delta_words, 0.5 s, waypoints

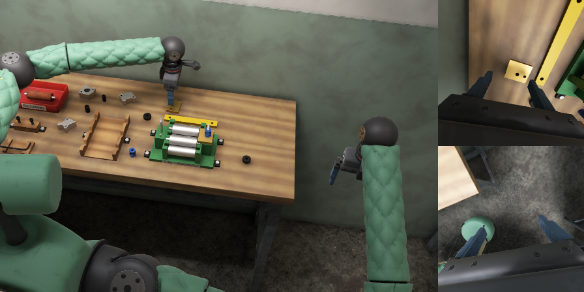R 429 993 731, 0 100 0, 97 0 -25, 110. L -103 1173 1256, 0 100 0, -12 0 -99, 76. Base. Camera 1228, 4 76 65, 100 -6 0

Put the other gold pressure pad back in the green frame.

R right 0 tipaway 0 L left 2 down 40 near 16 cw 5 B500500500
